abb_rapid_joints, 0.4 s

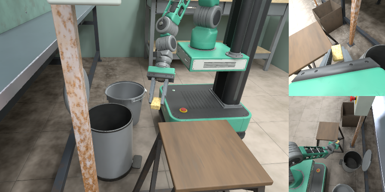R joints -39 9 44 98 -23 -11 -26, 395 439 518, 23 68 -70, 94 -35 -3, 36. Torso joints 195. Camera 531 1130 945, -11 -86 -50, -99 11 3
MoveAbsJ [-39.2,8.7,44.3,98.2,-22.8,-11.4,-25.7], vmax, fine, tool0;
g_MoveTo 36.4;
Set_torso [194.6];

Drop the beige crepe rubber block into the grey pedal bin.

MoveAbsJ [-31.2,10.8,43.5,96.0,-18.5,-10.3,-20.8], vmax, fine, tool0;
g_MoveTo 0.0;
